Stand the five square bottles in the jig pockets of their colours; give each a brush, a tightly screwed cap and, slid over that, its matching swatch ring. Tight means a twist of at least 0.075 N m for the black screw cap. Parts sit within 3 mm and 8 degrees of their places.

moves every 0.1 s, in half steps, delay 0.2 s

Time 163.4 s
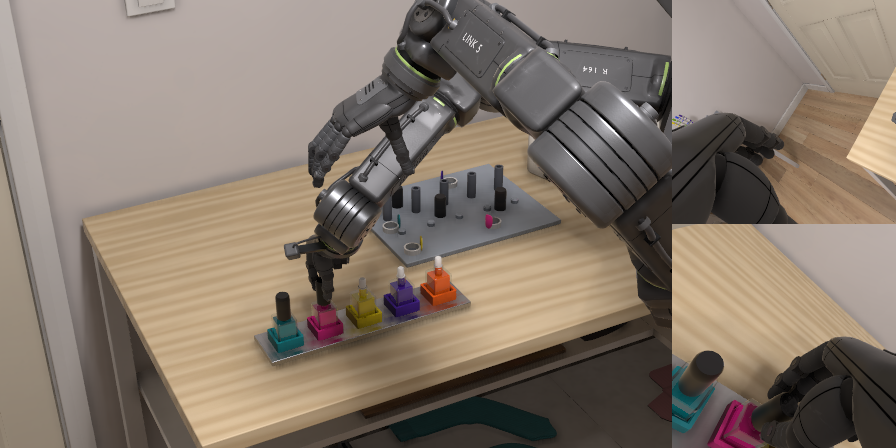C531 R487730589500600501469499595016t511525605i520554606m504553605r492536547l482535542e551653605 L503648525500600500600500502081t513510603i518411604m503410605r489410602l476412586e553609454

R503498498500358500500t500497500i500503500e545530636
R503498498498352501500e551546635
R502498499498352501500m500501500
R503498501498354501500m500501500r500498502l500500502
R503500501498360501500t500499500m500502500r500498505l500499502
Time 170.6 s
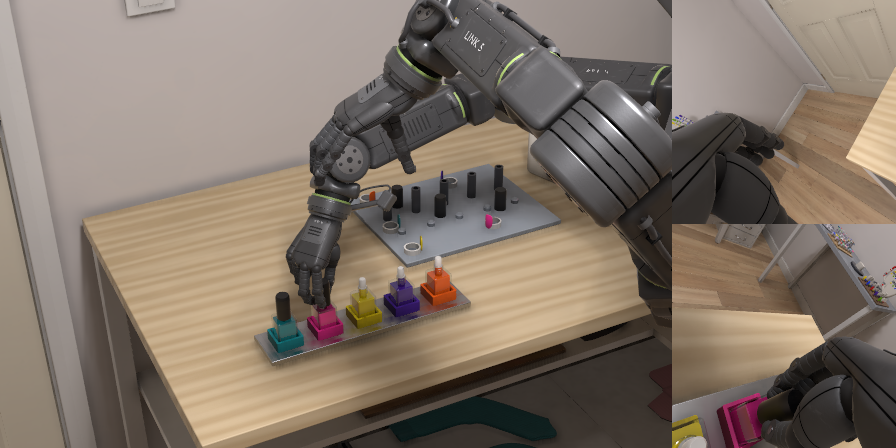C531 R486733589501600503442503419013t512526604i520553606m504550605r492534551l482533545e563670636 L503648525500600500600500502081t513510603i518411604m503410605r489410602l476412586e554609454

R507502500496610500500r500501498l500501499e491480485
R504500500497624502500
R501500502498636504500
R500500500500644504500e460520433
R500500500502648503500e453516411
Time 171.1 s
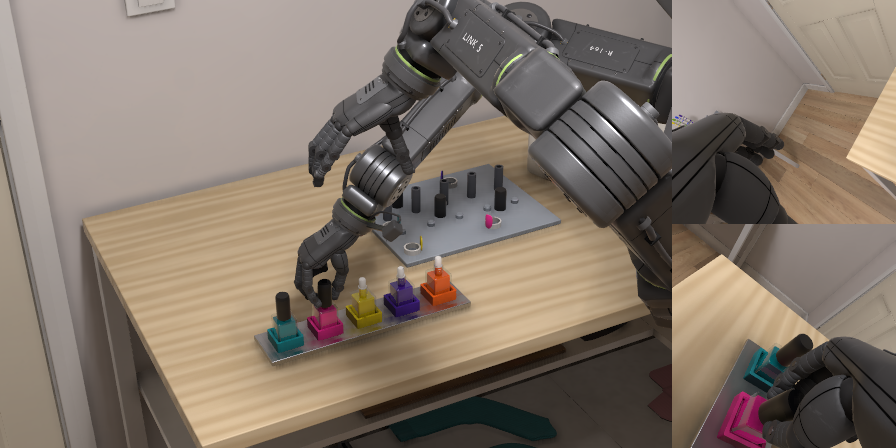C531 R487733588502600500401502484013t511526604i520552606m504551605r492535548l482534544e563657635 L503648525500600500600500502081t513510603i518411604m503410605r489410602l476412586e554609454

R502500499503650501500t504515495r500501499l500501499e448510387
R504502500503650501500e450502367
R504502500502644499500t504513496i498492497m500496498e458486350
R504498500503608501500t501505499i499497500m500499500l500500501e472486377
R503496498503560501500t500501500i500501500m500501500r500499501
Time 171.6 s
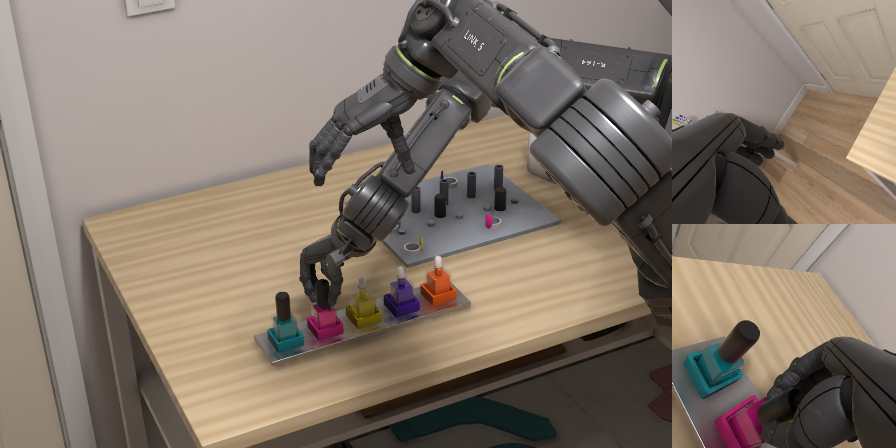C531 R487733588500600499433501574013t511525604i520551605m504550605r492535547l482535543e554659619 L503648525500600500600500502081t513510603i518411604m503410605r489410602l476412586e553609454

R504496500502488499500t500499500i500502500m500502500e502498508
R504498502499428498500i500502500m500502500l500499500
R504498502499386498500t501498500i500503500m500503500e527486603
R504498500498366501500t500496500i500505500m500506500l500499500e537506623
R505498497498358501500t501496499r500500503l501499503e551536638
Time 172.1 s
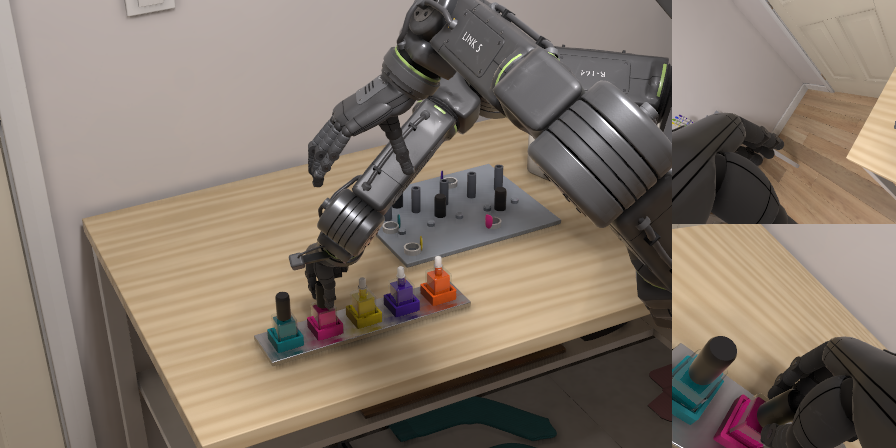C531 R487733588500600501459500591017t511523605i520553606m504552605r492535548l481535544e551656609 L503648525500600500600500502081t513510603i518411604m503410605r489410602l476412586e554609454

R503498498498358501500t501498500r500499503
R501496502498358501500t501500500m501502501
R502498503498358501500r500500502l500500504
R504496502498366501500t501501500m501501500r500500502
R501496502498380504500
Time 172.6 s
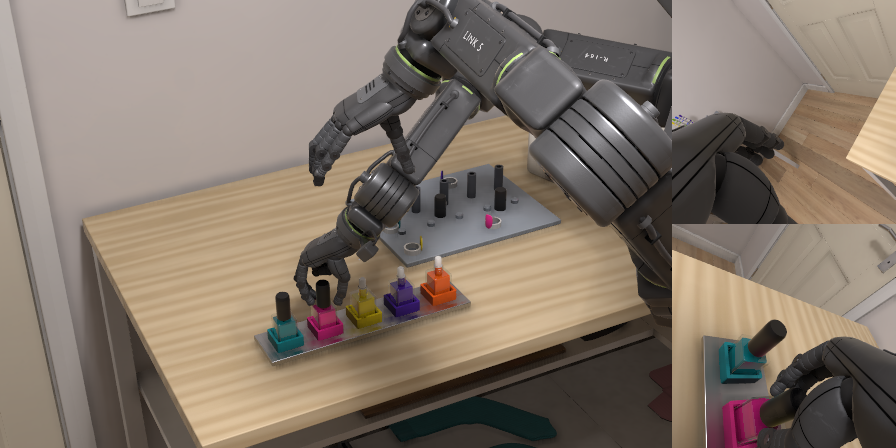C531 R487734588501600500402501520026t512520604i520558606m504557605r492534551l482533546e560659632 L503648525500600500600500502081t513510603i518411604m503410605r489410602l476412586e554609454

R497494502498388504500r500500502
R494494501498388504500e503576505
R498496501497382502500r500500502
R500496500494372501500
R503498498494368501500e455564415
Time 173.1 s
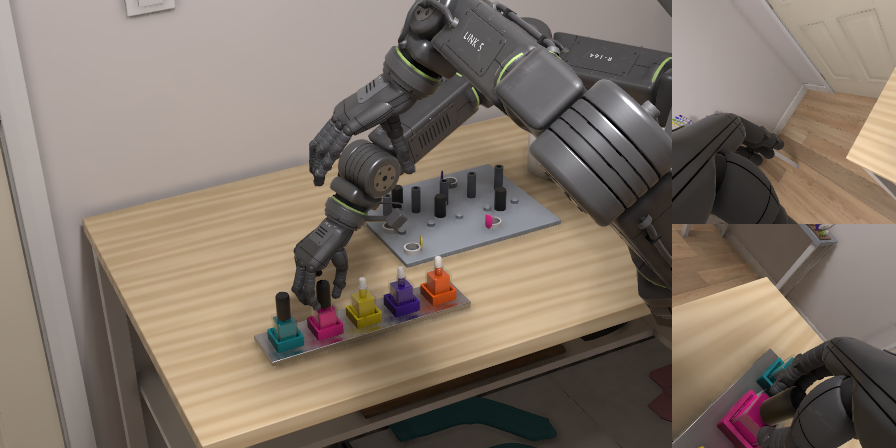C531 R487733589502600502421503439026t513520604i520558606m505558605r492534554l482533549e565665639 L503648525500600500600500502081t513510603i518411604m503410605r489410602l476412586e554609454

R504498495494398501500
Rt500502500i500497500m500498500
R505498497498474501500t500505500i500494500m500496500
R504502500i500494500m500496500
Rt500504500i500494500m500496500
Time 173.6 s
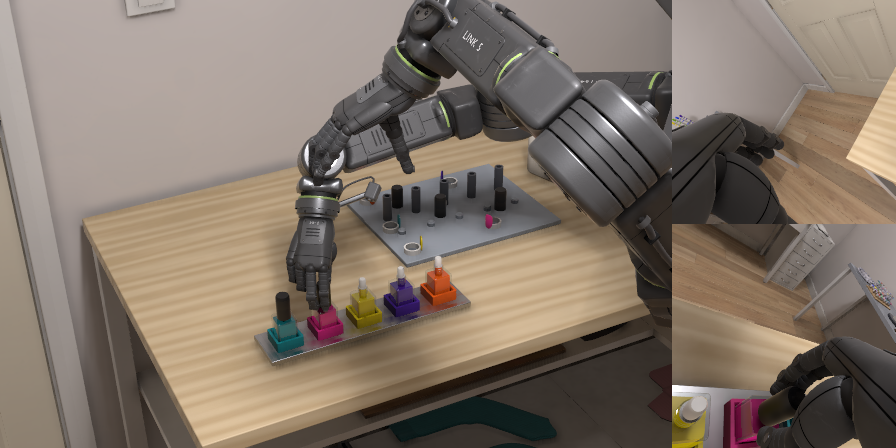C531 R486733588500600500484500401025t513521604i520558606m505558605r492534555l482533549e559676627 L503648525500600500600500502081t513510603i518411604m503410605r489410602l476412586e554609454

Rt500502500i500497500m500495500
Rt500499500i500499499
Rt500502499i499496499m499500500
Rt501509498i499494499m500499499r500500499
Rt501513496i499493498m500497498r500500497l501500498
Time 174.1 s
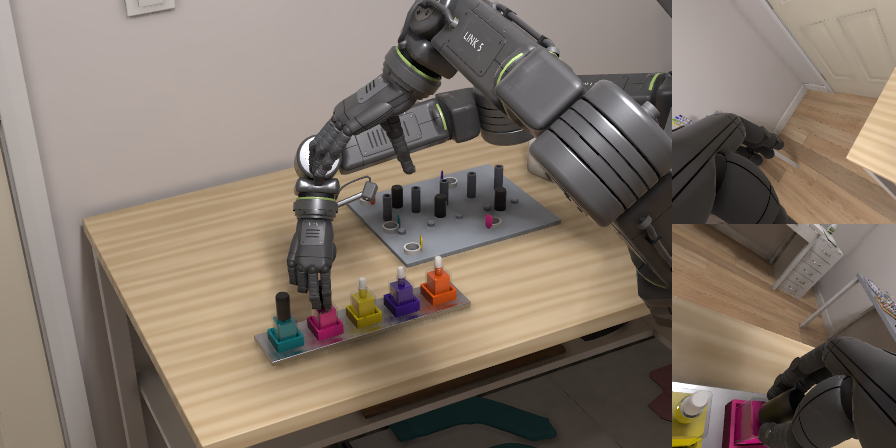C531 R487734588501600500488500401017t512523605i520553606m505552605r492534555l482533549e558677626 L503648525500600500600500502081t513510603i518411604m503410605r489410602l476412586e554609454

R503500501501516502500t501513497i499493498m500496498
R503500501501548502500t501515496i498491497m500494498
R504502502501578502500t502516495i498490497r500500498l500500498
R504502502498598501500t502517494m500493497r500500498e535460570
R504502502498604501500t503518493i498489496m499492496r500500498l500500498
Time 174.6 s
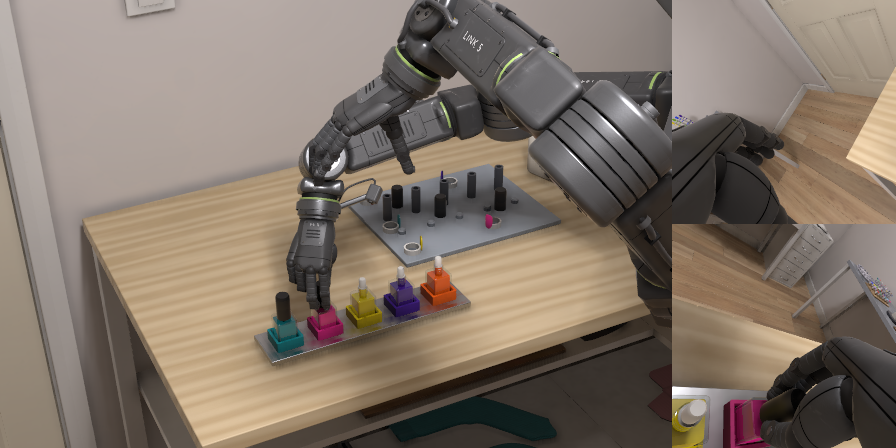C531 R487734588500600501474501403014t512526604i520552606m505552605r492534552l483533548e559676629 L503648525500600500600500502081t513510603i518411604m503410605r489410602l476412586e554609454

R504504502497606502500t504520493i497488496m499491496r500500498l500501498
R504504502497604502500t504520492i497487495r500500498
R505506501498600501500r500500498l500501498e493416485
R505506501498600501500t504521492r500501498
R504506502500602500500
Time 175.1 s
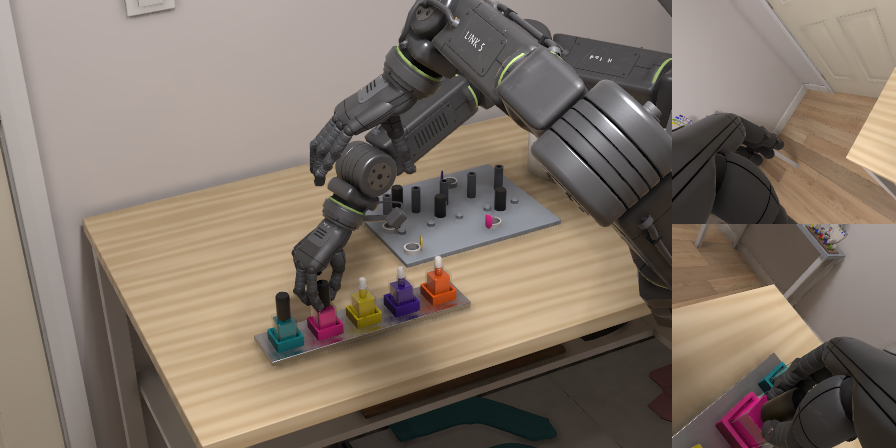C531 R487734588500600501417500444013t512526604i520552606m505552604r492534549l482534545e564664638 L503648525500600500600500502081t513510603i518411604m503410605r489410602l476412586e554609454

R501508502499606503500
R501506502501606502500
R502506503501604502500t506520493m500490496r499501499l500501499
R502506503503602501500
R502506503503600501500
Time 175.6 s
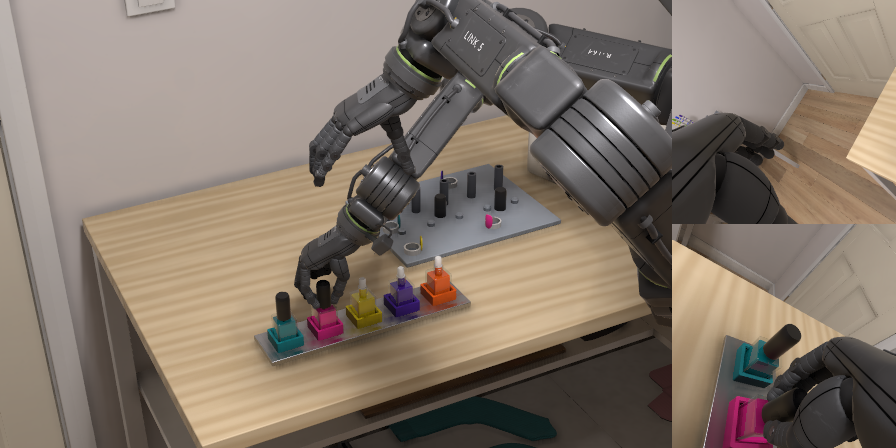C531 R487734588500600499401500511013t510527604i520551605m505552604r492535548l482534544e561658633 L503648525500600500600500502081t513510603i518411604m503410605r489410602l476412586e553609454

R504506502502600499500e466520429
R504506502502600499500e463506412
R504506502502600499500t509521492i498489496r500501500e465500404
R507506503502594499500e470496404
R507506503502568499500
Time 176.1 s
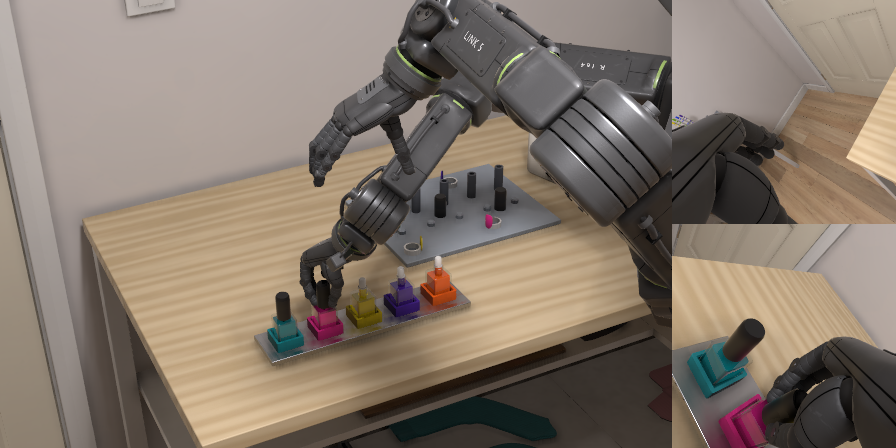C531 R487734588499600499430500572012t508526604i520550605m505552604r491535547l482535543e555661622 L503648525500600500600500502081t513510603i518411604m503410605r489410602l476412586e554609454

Rt512521492i497491497
hold
Rt514521492m499489495
hold
Rt513521493m499490496
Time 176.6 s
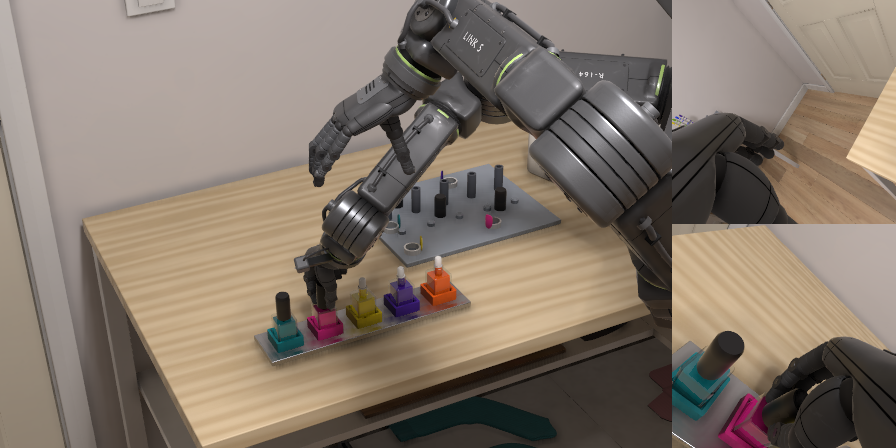C531 R487734588499600500460500591011t507527603i521549605m505552605r491536547l482535543e551660610 L503648525500600500600500502081t513510603i518411604m503410605r489410602l476412586e554609454

Rt508510498i499496499m500495499
R507504503t500499500i500499500m501500500
Ri500501500m501501500
Rt500498500i500502500m500502500
R507500503t501498500i500504500m500502500
R507492503t501497500i500505500m500504500e499490494
R505478504t504494500i500511501m500508500r500500501l500499501e500482496
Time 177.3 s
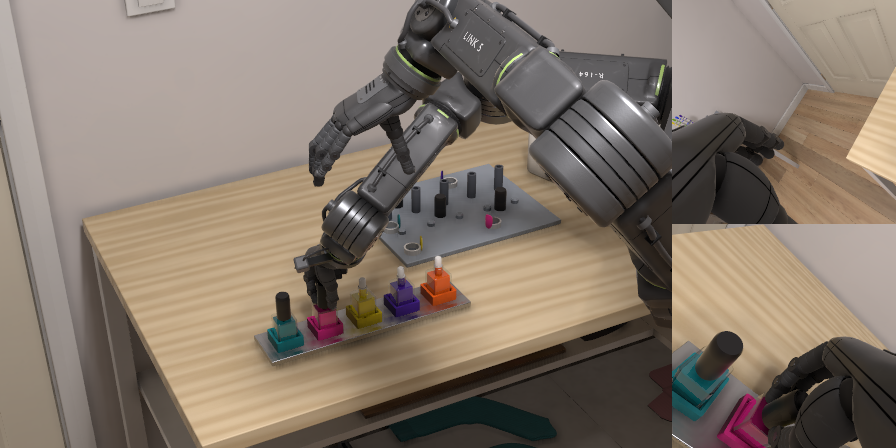C531 R487734588499600500460499592014t505525603i521549604m505554605r491536547l482535543e551660610 L503648525500600500600500502081t513510603i518411604m503410605r489410602l476412586e554609454

R504460502t505495501i499512501r500498505l500498504e501466495
R508440509500496500500t505497501i499507501m500502501r500499504l500499503e509450511
R517426525500486500500i499501500m500499500r500498506l501499505e519424528
R530432550500474500500t502500500e532418556
R542450573502464499500m500499500r500499504l501499503
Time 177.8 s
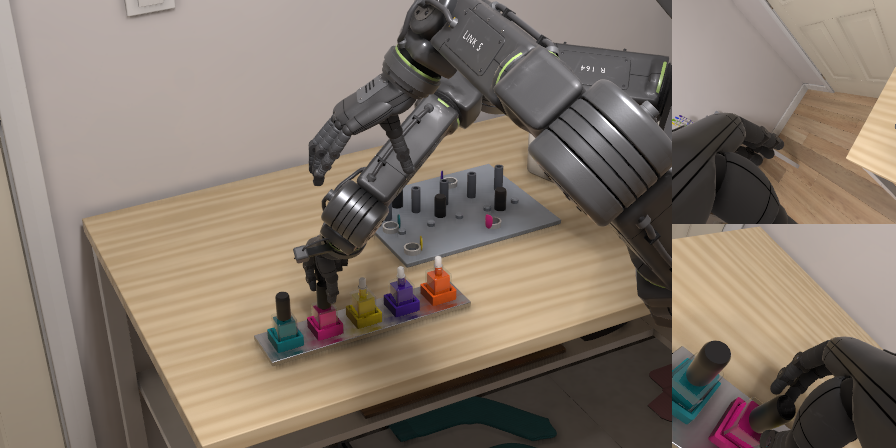C531 R487729589500600500460500592030t510519604i521561605m505561605r492535550l481534546e552655610 L503648525500600500600500502081t513510603i518411604m503410605r489410602l476412586e554609454

R551472588499458498500t501500500
R555486595499454498500l500500501
R557492594499452498500l500500501
R557496594500450500500e583498621
R558498591500450500500e593522626
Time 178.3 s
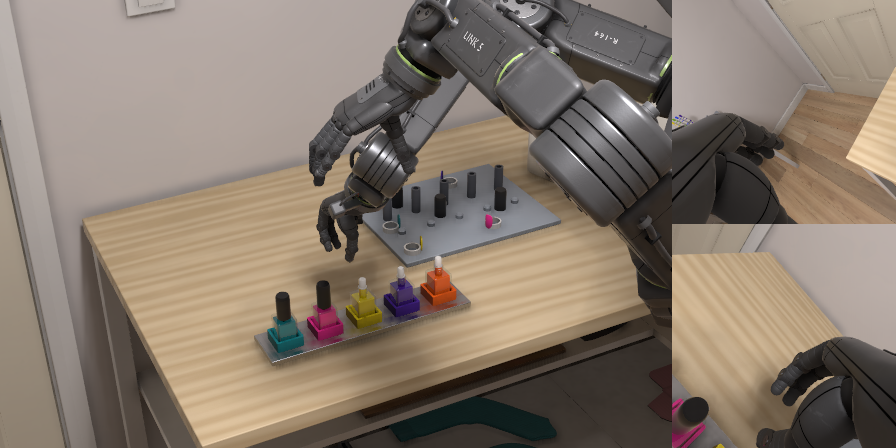C531 R495720602499600500440500580028t512519604i520560605m505559605r492534555l482533549e561641626 L503648525500600500600500502081t513510603i518411604m503410605r489410602l476412586e554609454

R559500593500450500500e602542625
R557500594500452500500e609546614
R557500594500452500500e619548603
R557500594500452500500e620544586
R556500592500452500500e621538572
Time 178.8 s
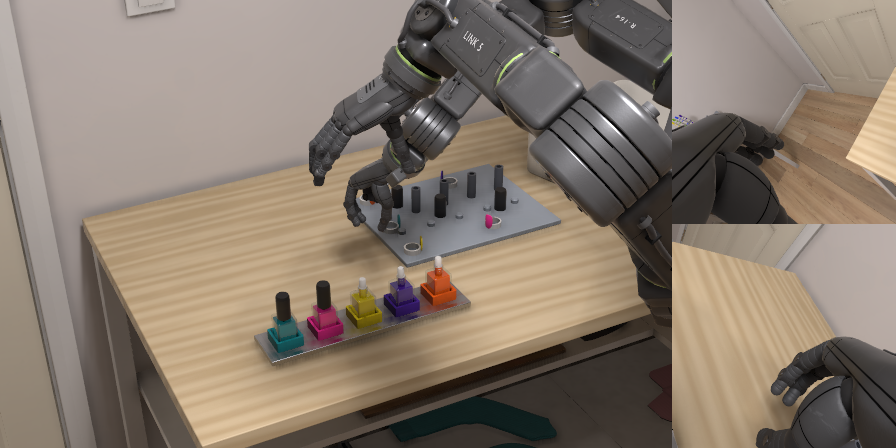C531 R506720620500600500416500554028t512519604i520560605m505559605r492534555l482533550e580644651 L503648525500600500600500502081t513510603i518411604m503410605r489410602l476412586e554609454

R555500595500452500500e620538558
R554500593500450500500e611534545
R555500595500450500500e608536535
R554498593500450500500e600534526
R554500593500450500500
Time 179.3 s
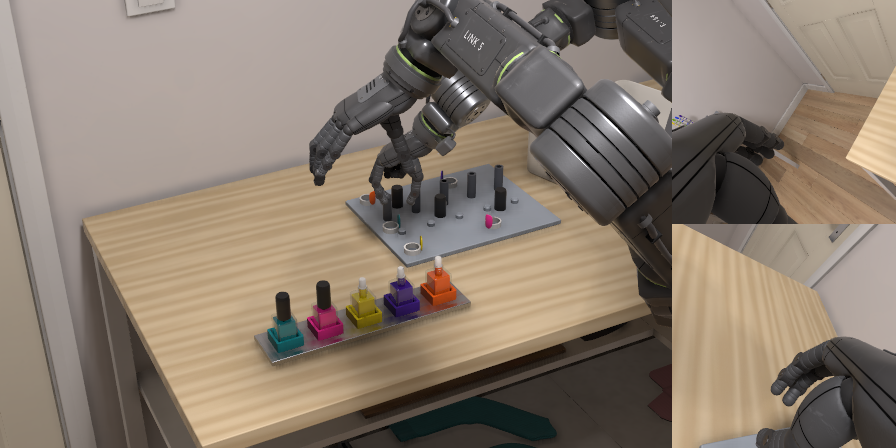C531 R517720639500600500403500523028t512519604i520560605m505559605r492534555l482533550e605652665 L503648525500600500600500502081t513510603i518411604m503410605r489410602l476412586e554609454

R554500593501450502500
R555504595503450501500
R554508593503450501500
R550522582501456502500
R540544567500464500500
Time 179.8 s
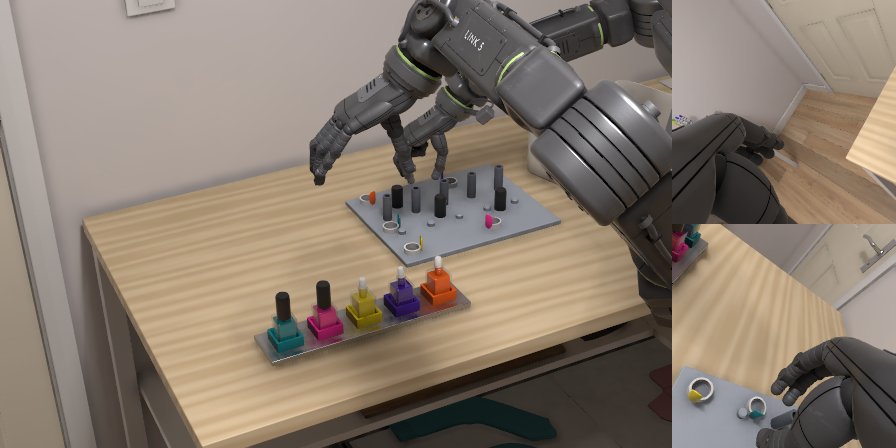C531 R528721658500600499401500489028t512519604i520560605m505559605r492534555l482533550e623658669 L503648525500600500600500502081t513510603i518411604m503410605r489410602l476412586e554609454

R527554544500474500500
R515554524
R507540508
hold
R503508498
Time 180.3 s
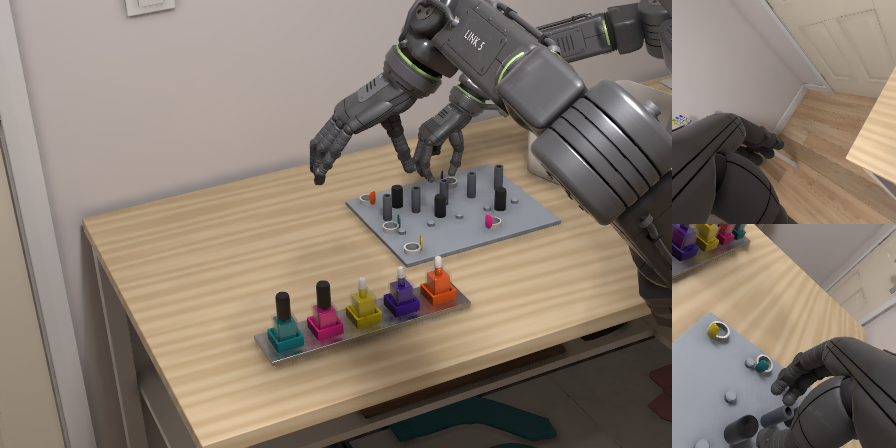C531 R536728672500600499406500466028t512519604i520560605m505559605r492534555l482533550e627663669 L503648525500600500600500502081t513510603i518411604m503410605r489410602l476412586e554609454

hold
hold
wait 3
R498498497
R497498495
hold
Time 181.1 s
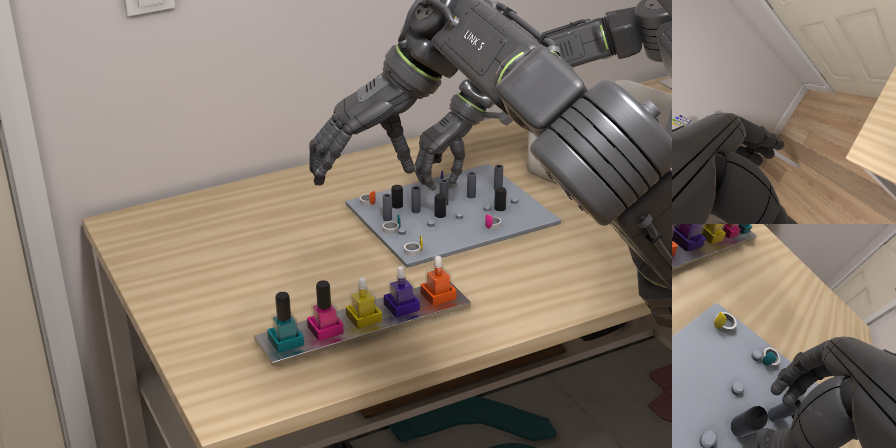C531 R536732672500600500406500465028t512519604i520560605m505559605r492534555l482533550e626664669 L503648525500600500600500502081t513510603i518411604m503410605r489410602l476412586e554609454

hold
hold
R502500499
R502510496
R502524496
R502536496
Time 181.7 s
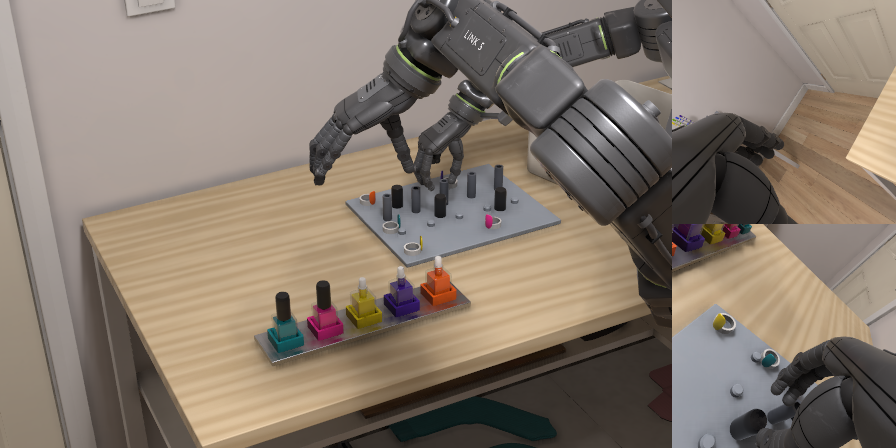C531 R536732671500600500406500465028t512519604i520560605m505559605r492534555l482533550e626664669 L503648525500600500600500502081t513510603i518411604m503410605r489410602l476412586e554609454

R501540497e486506499
R502534499e486504499
R502526499t500502500i500498500m500497500
R502516499t500505500i500496500m500495500
Ri500496500m500495500
